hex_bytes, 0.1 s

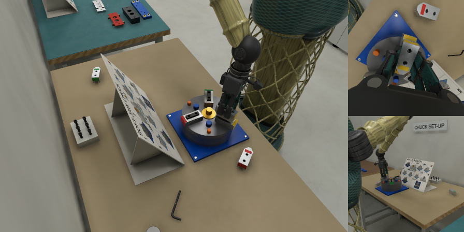R 196 682 616, -12 98 -16, -55 -20 -81, 34. Base. Camera 832, 1 76 65, 100 -1 0

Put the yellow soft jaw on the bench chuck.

8028068178B68117FCFFF800800800
